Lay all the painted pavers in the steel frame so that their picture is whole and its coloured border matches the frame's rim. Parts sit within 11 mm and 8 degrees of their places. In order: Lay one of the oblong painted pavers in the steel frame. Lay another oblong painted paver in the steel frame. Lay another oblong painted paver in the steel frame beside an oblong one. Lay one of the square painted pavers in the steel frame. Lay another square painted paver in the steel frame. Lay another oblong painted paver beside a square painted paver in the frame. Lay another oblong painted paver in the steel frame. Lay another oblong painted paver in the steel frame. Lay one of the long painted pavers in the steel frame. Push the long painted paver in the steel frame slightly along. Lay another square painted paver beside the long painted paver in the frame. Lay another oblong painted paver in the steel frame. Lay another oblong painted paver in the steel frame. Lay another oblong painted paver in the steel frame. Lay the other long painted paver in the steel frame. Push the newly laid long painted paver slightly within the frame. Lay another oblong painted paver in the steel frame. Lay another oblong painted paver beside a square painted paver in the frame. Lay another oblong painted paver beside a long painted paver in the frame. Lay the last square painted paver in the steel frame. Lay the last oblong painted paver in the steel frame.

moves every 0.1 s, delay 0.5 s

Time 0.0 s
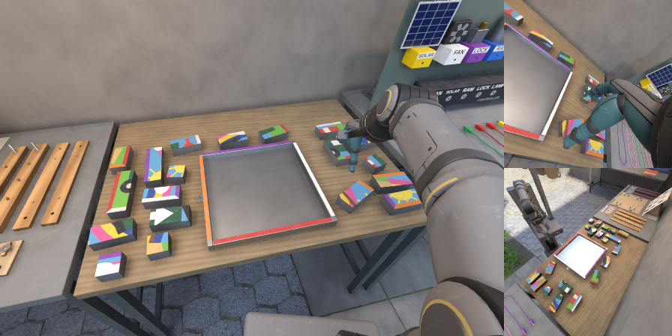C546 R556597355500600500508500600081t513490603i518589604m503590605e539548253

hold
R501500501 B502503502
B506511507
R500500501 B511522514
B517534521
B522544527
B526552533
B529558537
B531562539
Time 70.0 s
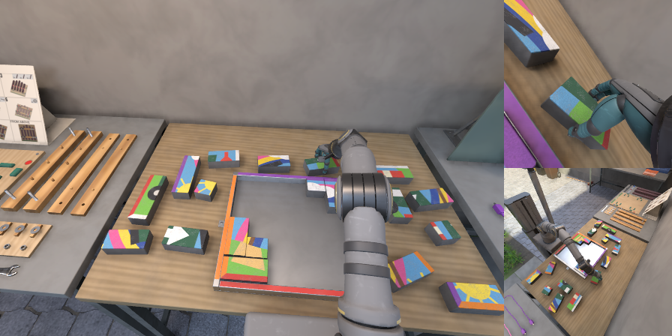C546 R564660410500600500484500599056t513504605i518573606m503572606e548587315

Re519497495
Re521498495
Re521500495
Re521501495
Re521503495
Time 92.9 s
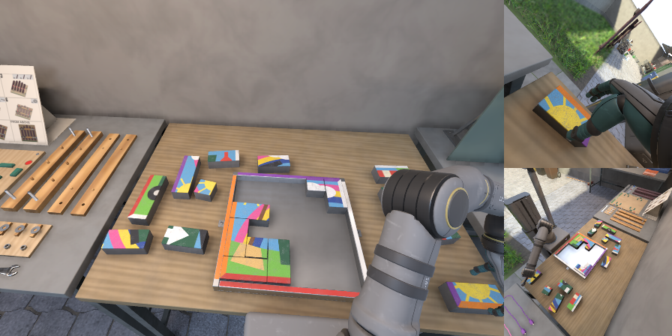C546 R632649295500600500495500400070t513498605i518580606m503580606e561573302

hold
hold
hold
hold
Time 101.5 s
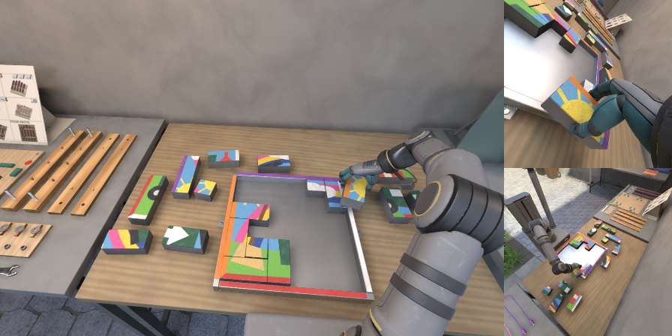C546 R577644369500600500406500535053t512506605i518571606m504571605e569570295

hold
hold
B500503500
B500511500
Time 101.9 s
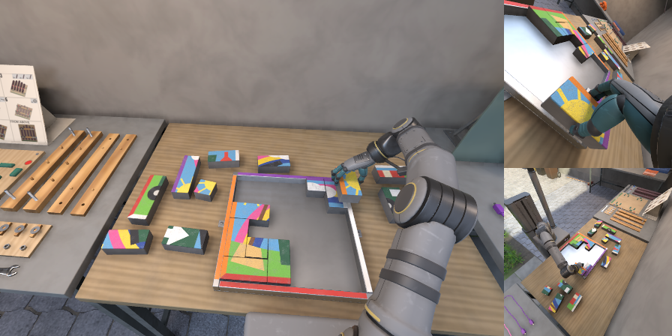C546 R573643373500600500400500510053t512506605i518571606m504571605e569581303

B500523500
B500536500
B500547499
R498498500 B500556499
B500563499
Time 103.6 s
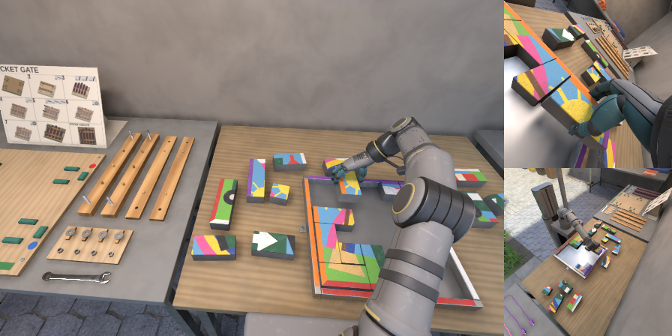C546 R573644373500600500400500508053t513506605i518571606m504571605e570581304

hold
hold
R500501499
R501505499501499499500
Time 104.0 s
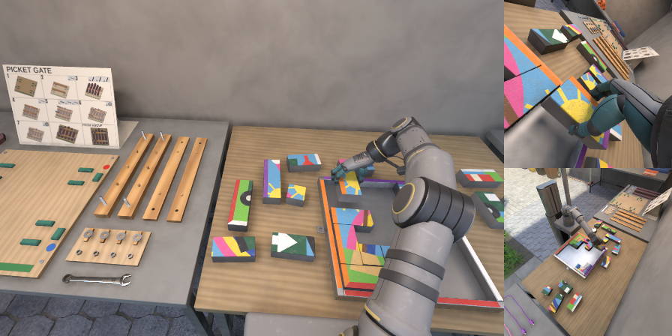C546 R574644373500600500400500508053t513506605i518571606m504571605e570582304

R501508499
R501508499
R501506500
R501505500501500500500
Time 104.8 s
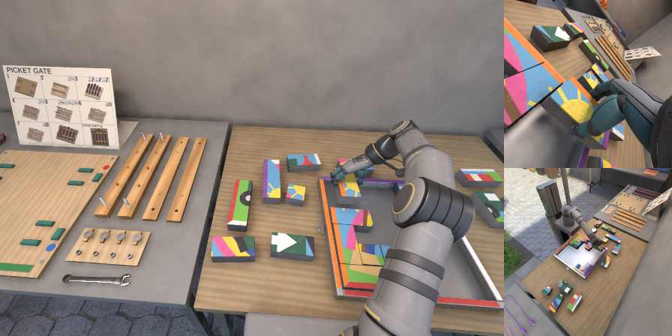C546 R573646373501600501400500507053t513506605i518571606m504571605e570582304

R500518501
R500518501
R500514500
R500510500t501525496i500485498m500491498
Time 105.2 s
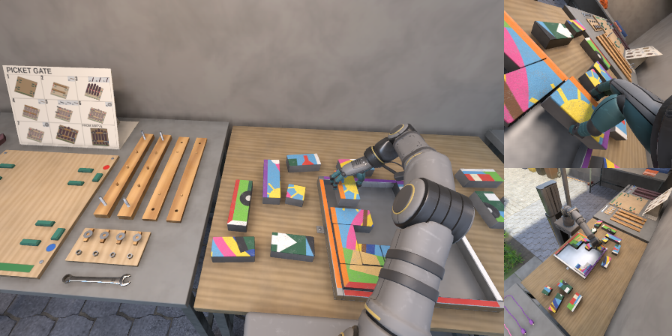C546 R574649373501600501400500507053t513506605i518571606m504571605e570583304

Rt500508500i500495500m500497500
R500501500t500499500i500501500m500501500
R500498500500500502500t500499500i500501500m500501500
R501497500500500504500t500499500i500502500m500502500
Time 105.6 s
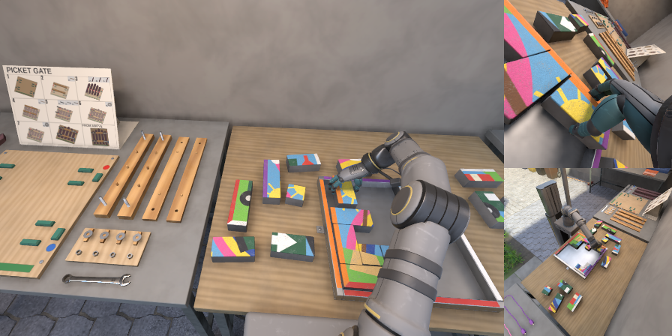C546 R574656374501600501400500507053t513506605i518571606m504571605e571585306

R501493499500500510500t500499500i500502500m500502500
R502490499501500514500t500496500i500506500m500506500
R501489499501500516500t500496500i500505500
R498490500501500515500
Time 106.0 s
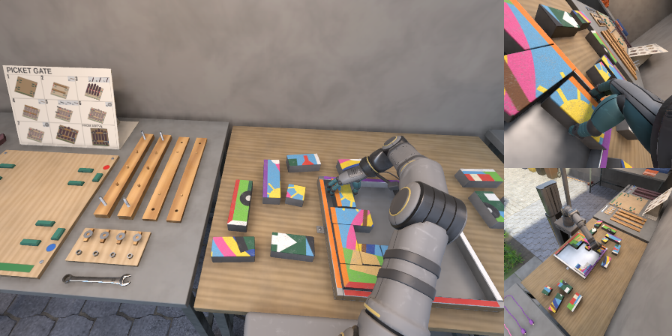C546 R574659374501600501400500507054t513505605i518571606m504572605e571587306

R492494501501500510500t499500500
R486497501t500501500
R483499501500500502500
R483499501t500505501
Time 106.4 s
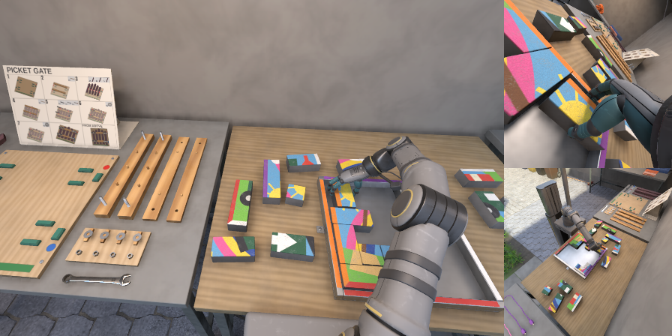C546 R574657374492600502401492507061t513502605i518575606m504575605e573589306

R488499501t500506501
R493499501t500507501
R497498500t500508501
R500497500t500508501
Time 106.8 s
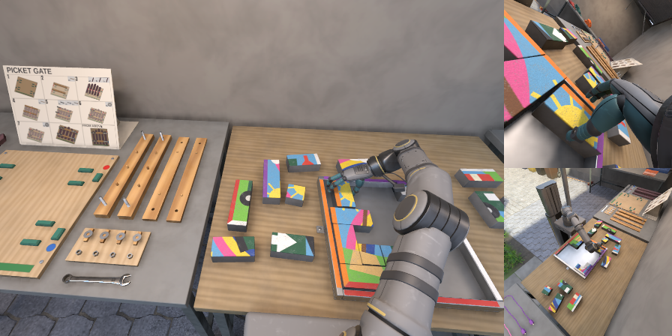C546 R571655374479598503403479507070t513496604i518578606m504579605e575592306

Rt500508500
hold
Rt499505500
R500499500
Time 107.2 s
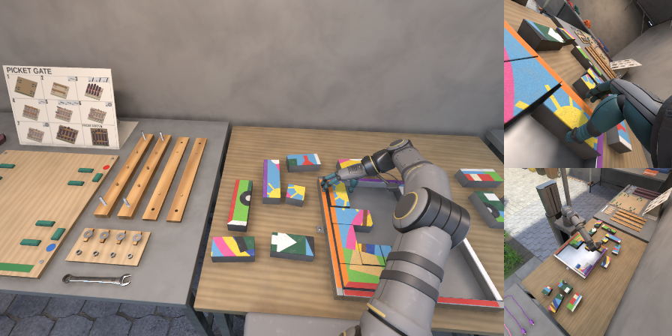C546 R567654374478598503403478507070t513496604i518578606m504579605e574590306

hold
Rt500503500
R500497500t500500501i500502500m500502500
R500492500t500499501
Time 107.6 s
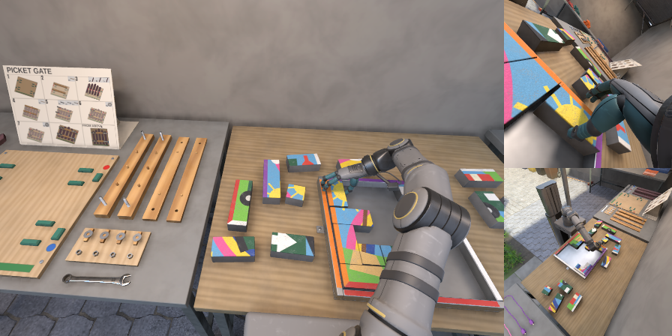C546 R567654374478598503403478507065t513501605i518578606m504579605e574590306

R498487500
R496482501t500499500
R486483504500500498500t500498500
R472487509500500497500
R455493515499500494500
R440497520499500493500
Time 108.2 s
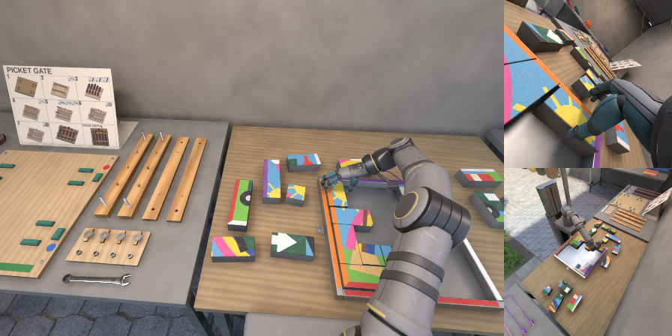C546 R568653374478598503403478507067t513501605i518580606m504580605e574590306

R430498524499500491500
R425499525499500491500
R425499525499500491500
R427499524500500491500
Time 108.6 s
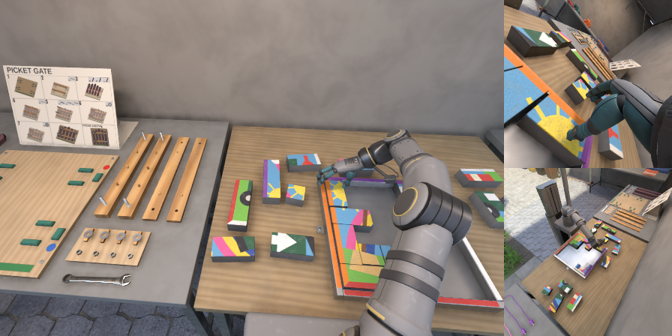C546 R562648376480598503402480507069t512499605i518580606m504581605e572586305

R436501521500500492500
R450505517500500494500
R468509511
R484512506500500498500
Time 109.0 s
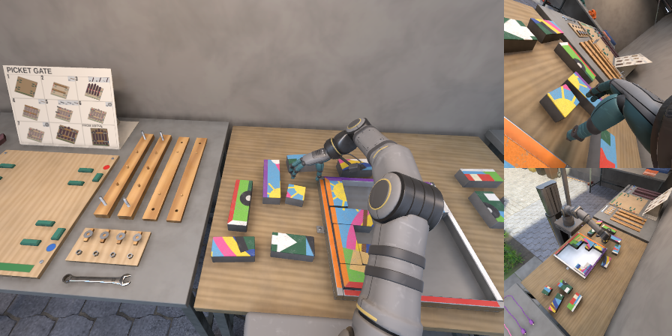C546 R540647384490600501401490507069t512499605i518580606m504581605e562583309

R494510502
hold
R500503500
hold
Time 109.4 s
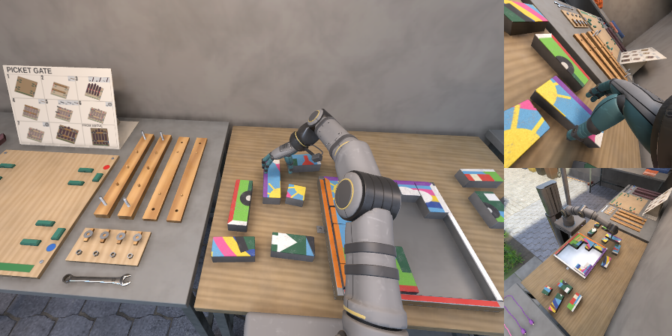C546 R520648391499600500400499507069t512499605i518580606m504581605e549587315

hold
R501499500
hold
hold
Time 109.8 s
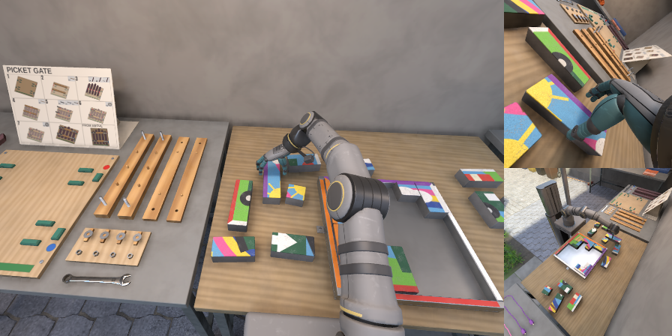C546 R517651392500600500400500507069t512499605i518580606m504581605e547590316

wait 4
R501499499
hold
hold
hold
R500504500
R500509500500500501500
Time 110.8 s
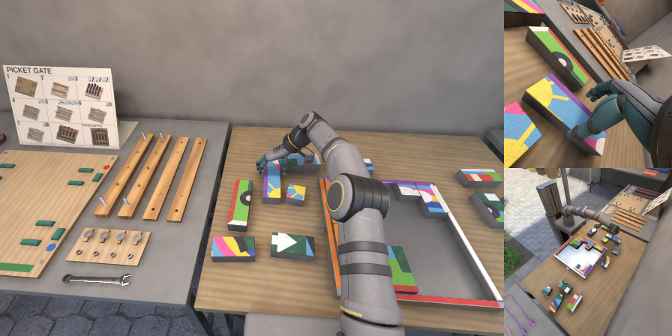C546 R517651392500600500400500507069t512499605i518580606m504581605e547591316

R499517500
R499521500i500499500m500497500
R500520500t500502500i500497500m500495500
R500517500500499500500i500497500
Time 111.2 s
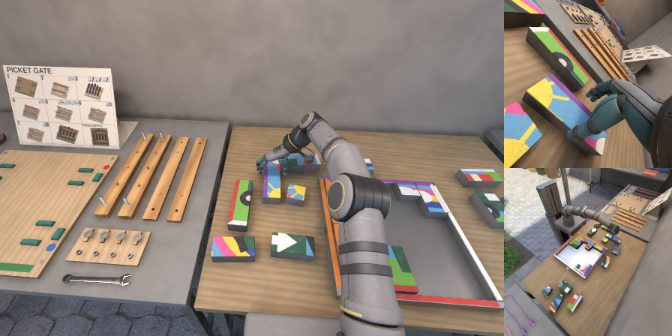C546 R517651392500600500400500507069t512499605i518580606m504581605e547590316

R501510500i500497500m500495500
Rt500502500i500497500m500495500
Ri500497500m500495500
Ri500497500m499500500
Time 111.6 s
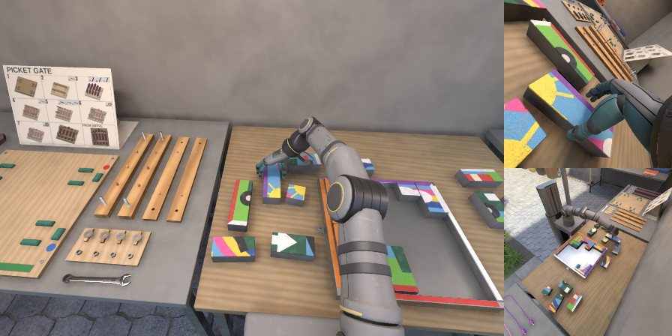C546 R517656392500600500400500507069t512499605i518580606m504580605e547592317

Rt500501500i500497500m500501500
Ri500497500
Rt500501499i500501500
hold
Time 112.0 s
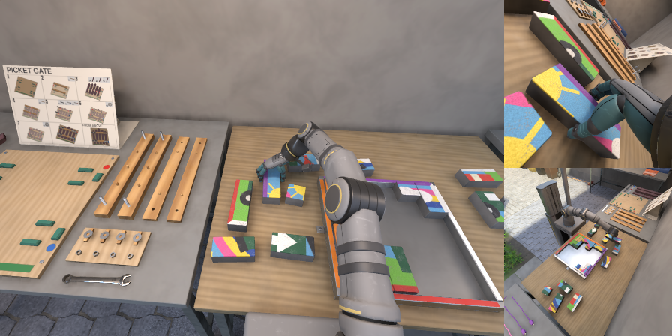C546 R517660392499600500400499506060t513502605i518575606m504574605e547595318

Rt500502500
Rt500504500i500501500
Rt500505500
hold
Rt500506500i499496500m500497500
Rt501522498i499485500m500491499
Rt503537491i499475497m500485497
R500498499t503541488i499474496m500485497
R500493499t503542487i500473495m500483497
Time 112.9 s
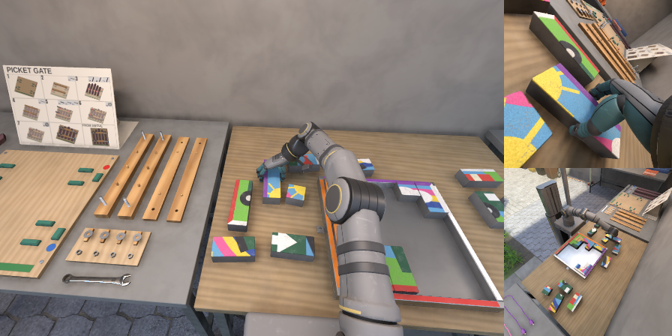C546 R517660392500600500400500506057t513506605i518576606m504575605e547595318

R501486499500501500500i500472495
R505475499500503501500t504541487
R512465498500507501500
R525461495500514500500
R539460491500522500500
R556469488500531500500e521449467
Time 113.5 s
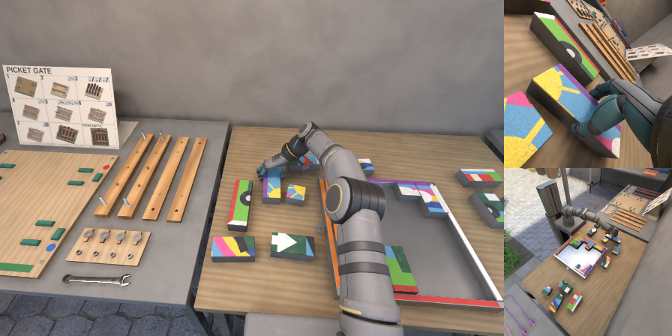C546 R517660392500600500400500506052t513508605i518573606m503573605e547594317

R568479485500537500500e520453464
R576490484500541500500e518460464
R579494483500543500500
R581496483500545500500
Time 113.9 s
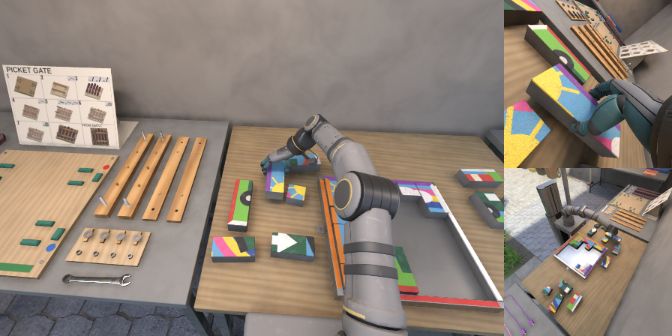C546 R522651391499600500401499516052t513508605i518573606m503573606e549588315

R581496483500545500500
R581497483500545500500
R581497483500544499500
R579497483500544499500
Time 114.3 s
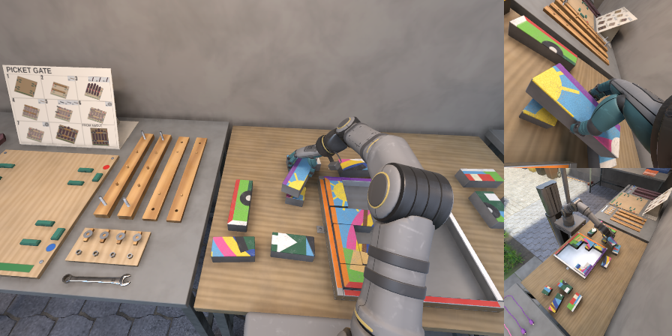C546 R543645386499600500416499554052t513508605i518573606m503573606e556572303

R575496484500542499500
R562496487500535500500
R546497490500526500500
R527500494500515500500
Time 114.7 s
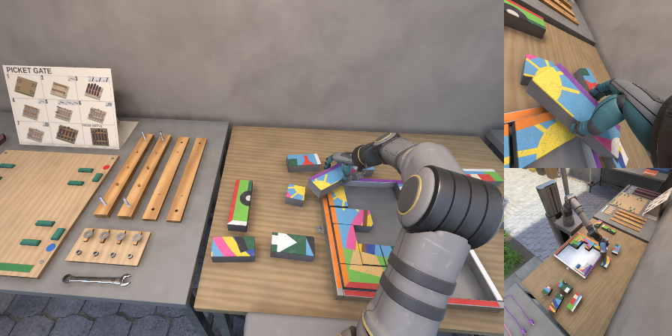C546 R570645381499600501454499589052t513508605i518573606m503573606e560564294

R513502497
R504502499
R501500500500501499500
hold
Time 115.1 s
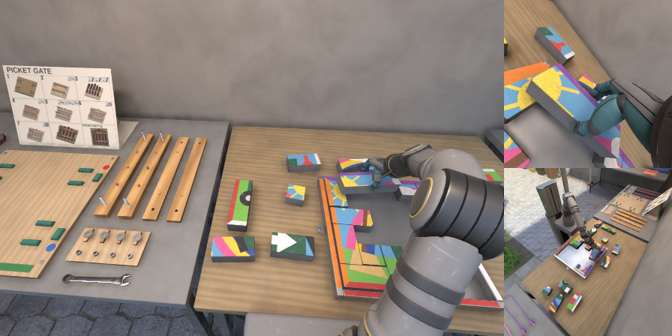C546 R591645376500600501494499600052t513508605i518573606m503573606e561562290

hold
hold
hold
hold
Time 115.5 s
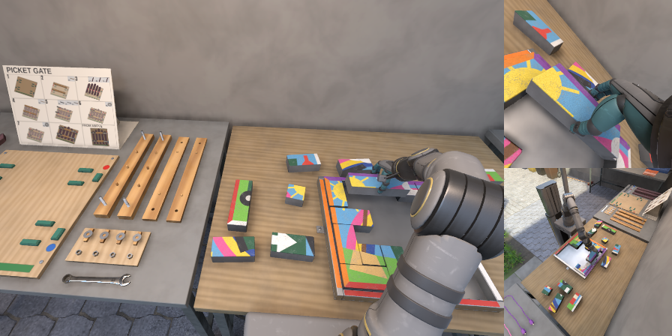C546 R599646374499600501508499600052t513508605i518573606m503573606e561562290

R499498500500499502500
R499499501500499504500
R499502501
R500504500500500503500
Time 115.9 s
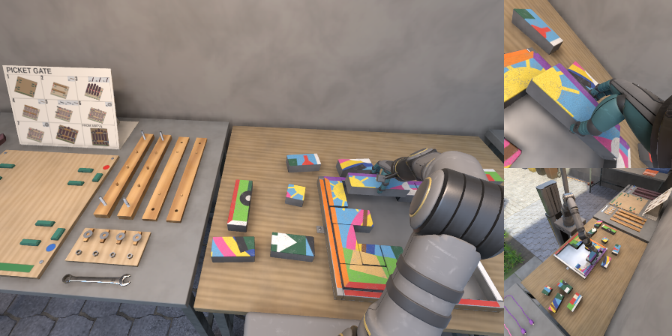C546 R599646374500600501508499600052t513508605i518573606m503573606e561562290

R501503499
R502501499
R501501500500500498500
R499503500500500496500
